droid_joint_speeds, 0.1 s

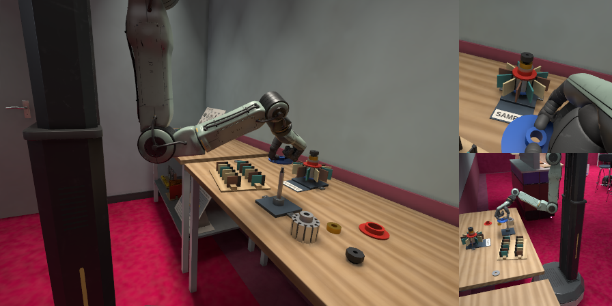R joints 26 -5 122 30 -82 -2, 517 -55 157, 10 41 -91, 98 -19 3, 10, tips 23 35 129, 24 75 131, 8 54 76, -14 51 67. Torso joints 768. Base. Camera -76 -626 372, 52 82 -24, 85 -52 6

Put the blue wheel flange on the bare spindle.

[0.57, 0.00, 0.10, 0.32, -0.37, -0.38, 1.00, 0.000, 0.000, 0.000, 0.000, 0.000, 0.000, 0.000, 0.000, 0.000, 0.000, 0.000, 0.000, 0.000, 0.000, 0.000, 0.00]
